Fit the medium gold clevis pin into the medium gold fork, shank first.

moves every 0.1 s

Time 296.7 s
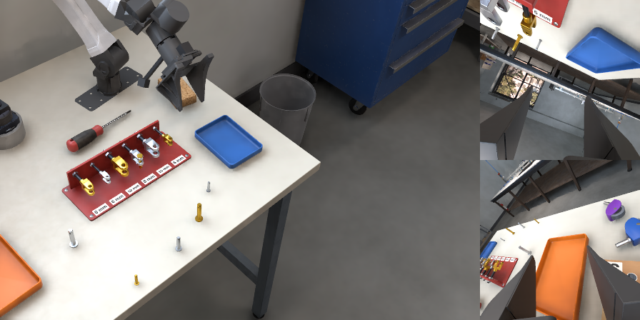C547 R376737399591540485469538413075 L487737516557550434566520572075

L500500500500500500496
L498500497502502500500
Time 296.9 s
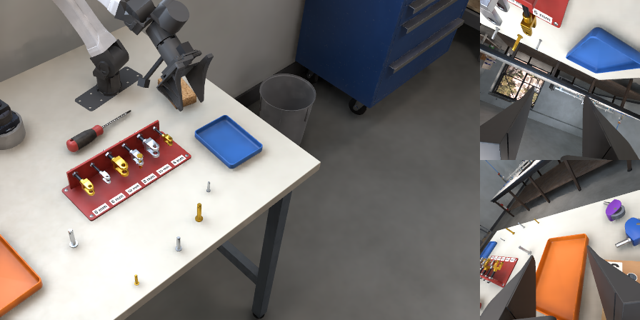C547 R376737399591540485469538413075 L487737516557550434566520572071

L494499493505505501491
L488497488508509501500
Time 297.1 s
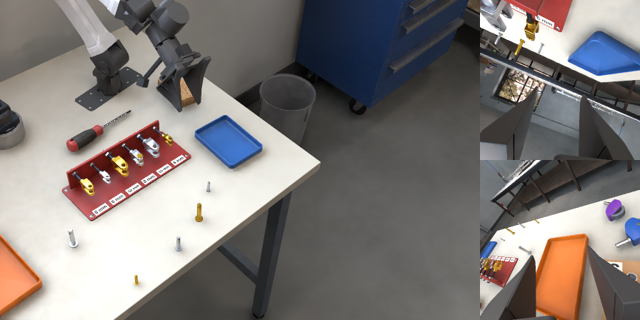C547 R376737399591540485469538413075 L486737514553553434569518570062

L485493484510512501491
L482492481512515500500
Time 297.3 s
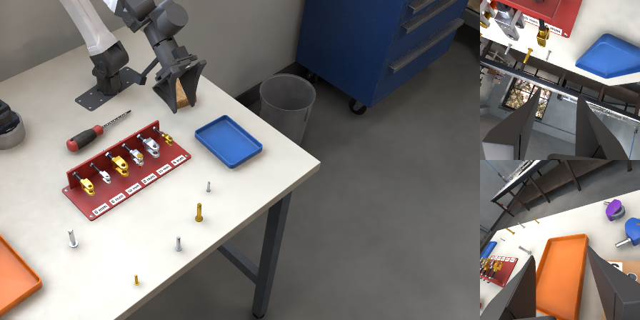C547 R376737399591540485469538413075 L482736511547558433575514565053

L482493480513515500492
L480495479514516500500
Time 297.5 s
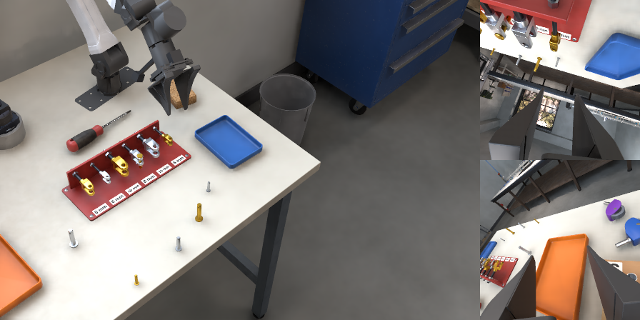C547 R376737399591540485469538413075 L478735507539563433582509557045

L480497480513515501491
L480499481513515501500
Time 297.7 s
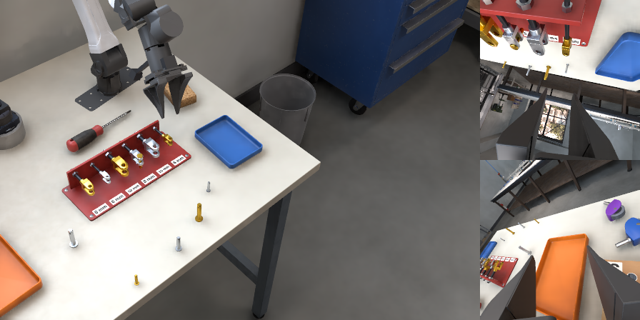C547 R376737399591540485469538413075 L474735503532569435587506549036

L480500482513515501491
L480502481513516500500
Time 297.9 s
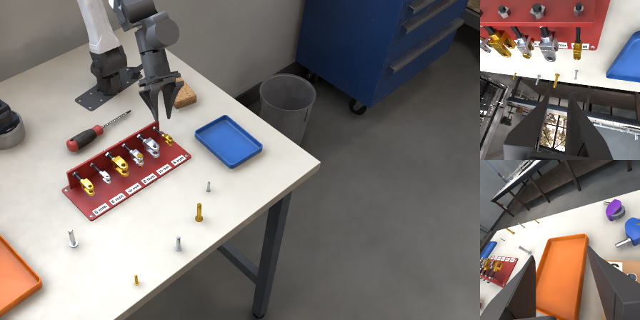C547 R376737399591540485469538413075 L470735499524575438592504540027

L480504481513516500493
L480506481513516500500
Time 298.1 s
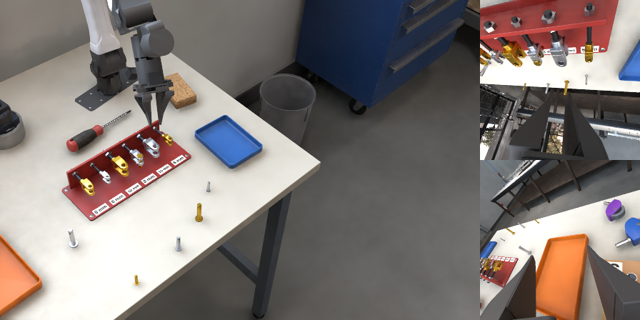C547 R376737399591540485469538413075 L466736495517580442595501530020

L481508481513515500500
L482509481513515500500
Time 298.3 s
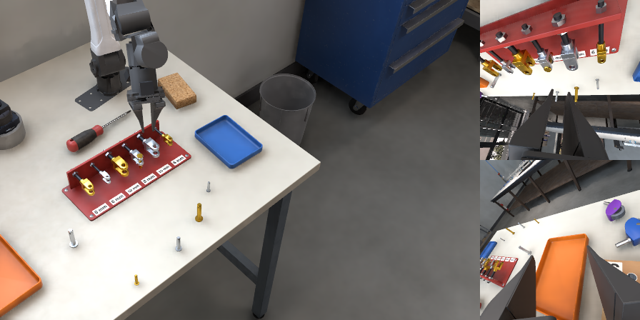C547 R376737399591540485469538413075 L462738491511584447598500520020

L482509481513515500500
L485508484511513500500
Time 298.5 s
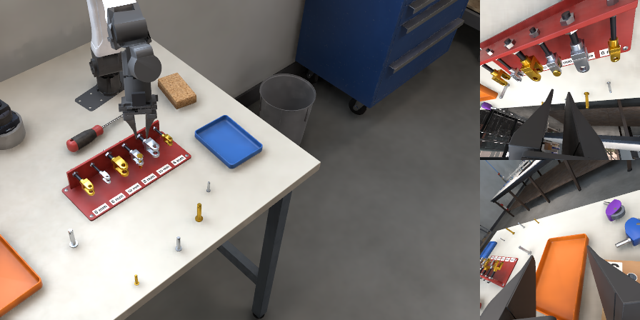C547 R376737399591540485469538413075 L459740488505588453599500511020

L488506488508510500500
L493504493506506500500
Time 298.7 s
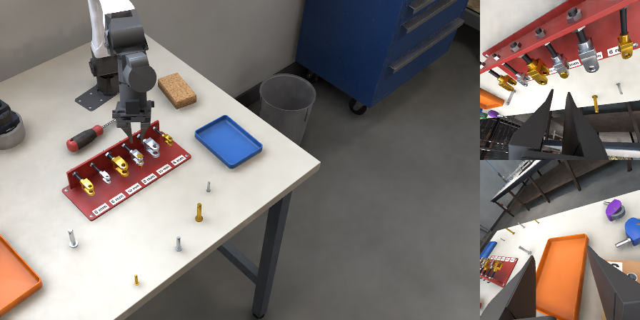C547 R376737399591540485469538413075 L457741486502590457600500505020

hold
hold
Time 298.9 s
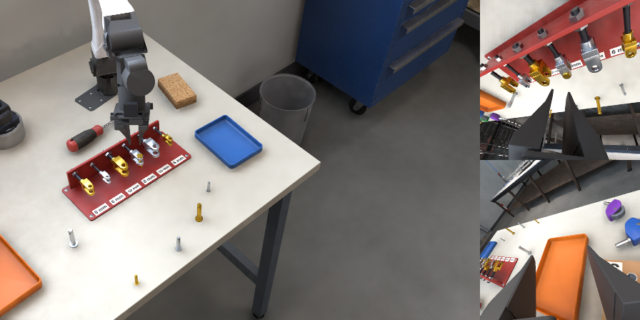C547 R376737399591540485469538413075 L456741485501591458600500504020

hold
L503506498500501499500
L505512498499501500500
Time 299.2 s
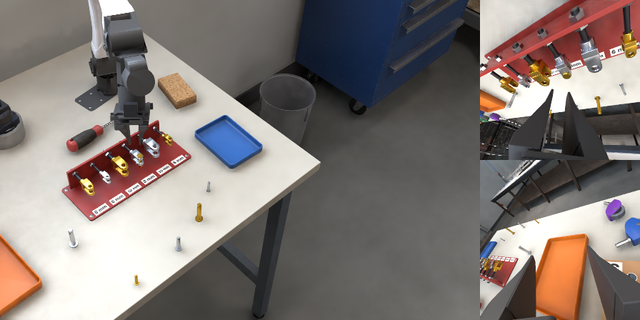C547 R377737399591540485469538413075 L457741485501591458600500504020

L506517497499502500500
L506521499501503501500
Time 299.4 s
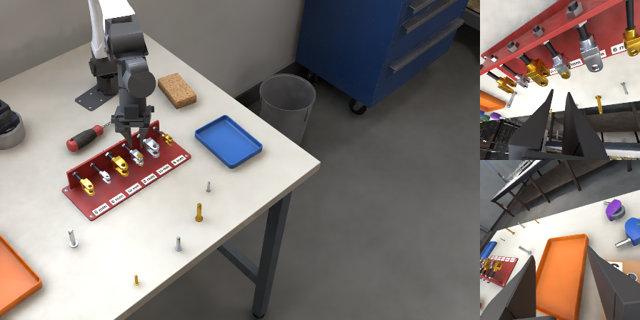C547 R376737399591540485469538413075 L457743484501590456600500503020

L505520500
L502517501
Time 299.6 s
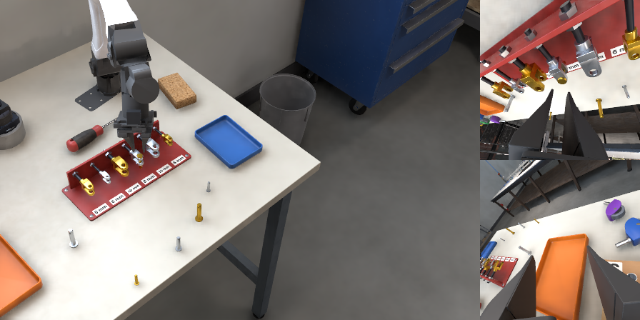C547 R377737399591540485469538413075 L459746484501590457600500501020

L500511501500501500500
hold
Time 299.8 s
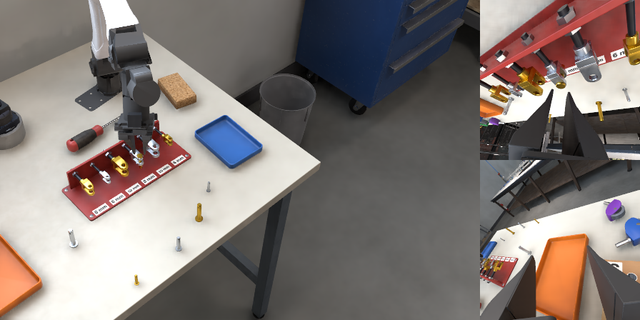C547 R376737399591540485469538413075 L459748484501590457600500501020

hold
hold
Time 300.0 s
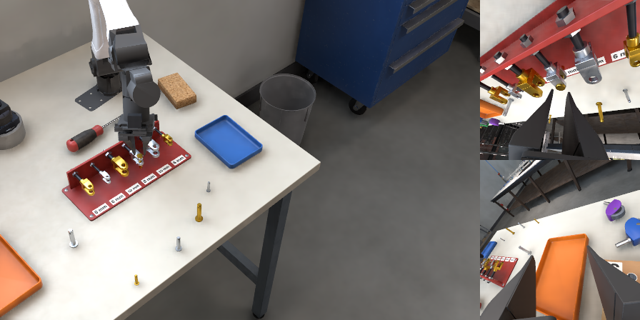C547 R376737399591540485469538413075 L459748484501590457600500501020

L499506501
L499508501501500501500
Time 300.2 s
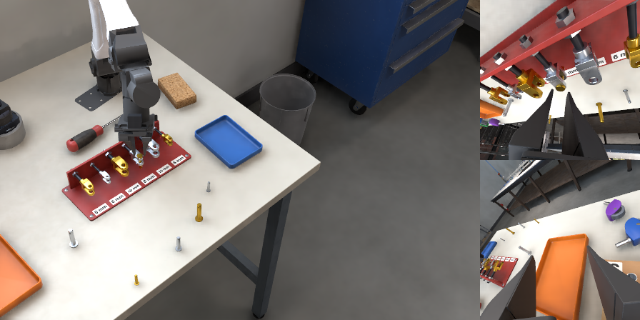C547 R376737399591540485469538413075 L458749484501590457600500501020

L499509502
L499509501
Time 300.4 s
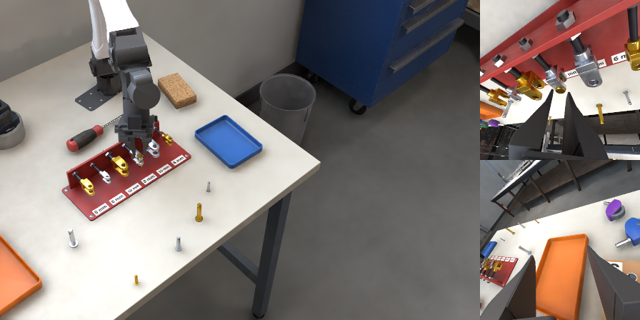C547 R376737399591540485469538413075 L458750484501590457600500501020

hold
hold
L499506501501500500480
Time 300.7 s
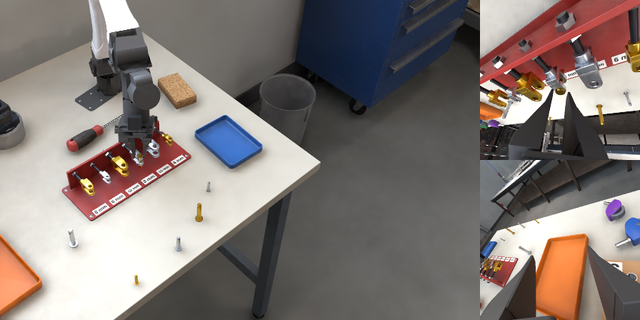C547 R376737399591540485469538413075 L458750484501590457600500501020

hold
hold
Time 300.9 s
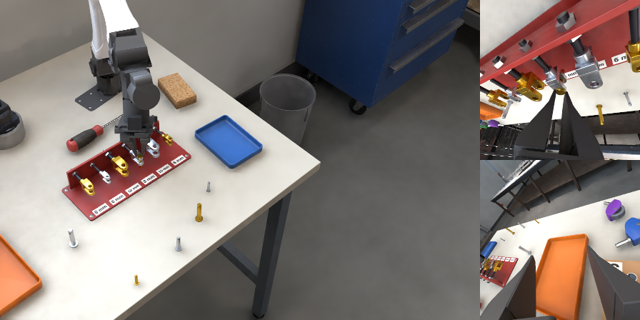C547 R376737399591540485469538413075 L458750484501590457600500501013

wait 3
L500497500499500500500
L501487499498500499500
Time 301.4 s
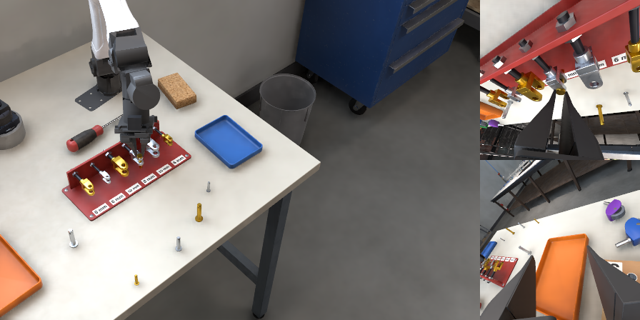C547 R376737399591540485469538413075 L458750484501590457600500501013

L500481499
L501476500
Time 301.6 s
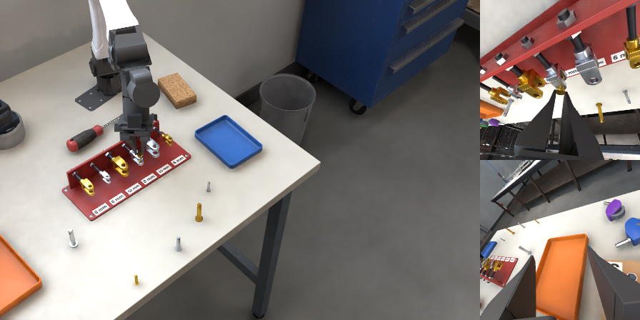C547 R376737399591540485469538413075 L458747484501590457600500501013

L501473500
L500471499
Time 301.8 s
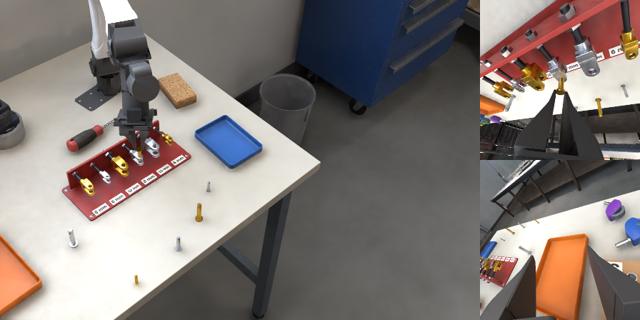C547 R376737399591540485469538413075 L458743484501590456600500501013

L501472500
L500474500
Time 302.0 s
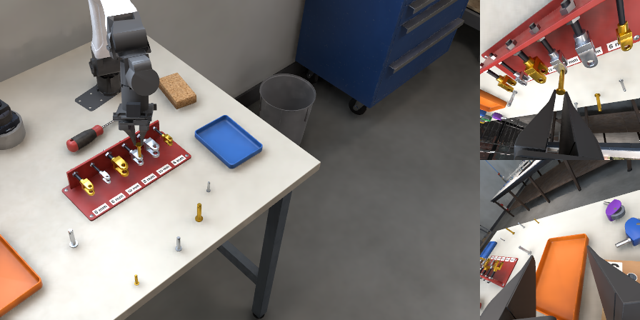C547 R376737399591540485469538413075 L458739485501590457600500501013

L497480498500500499500
L495485495501500499500
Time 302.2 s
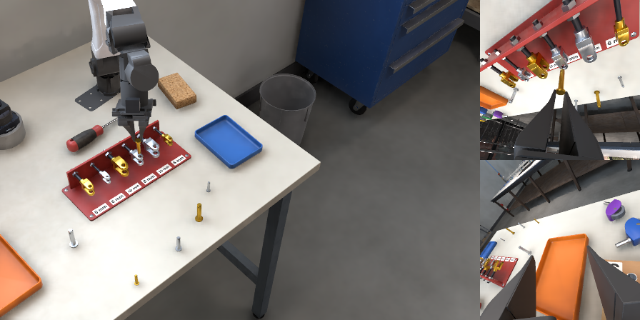C547 R376737399591540485469538413075 L458737484501590457600499501013

L488488488501500499500
L481492480
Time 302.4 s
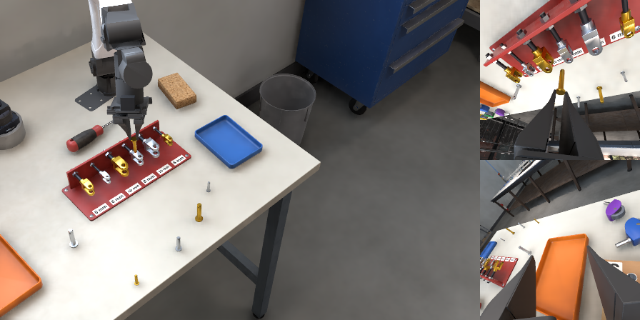C547 R376737399591540485469538413075 L455734482501590457600499501013

L472496470500500500500
L465498462
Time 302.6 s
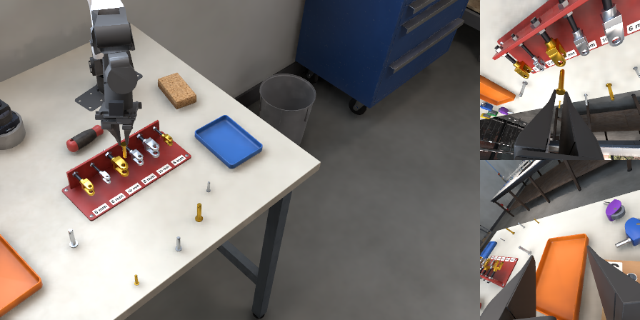C547 R376737399591540485469538413075 L449734476501590457600500500013

L462500459
L463502460
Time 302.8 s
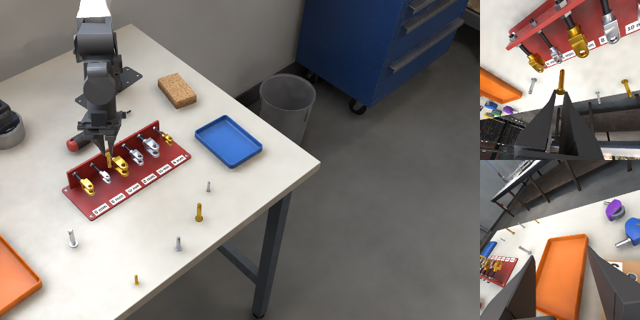C547 R377737399591540485469538413075 L444734470500590457600500500013

L469507468
L477510476
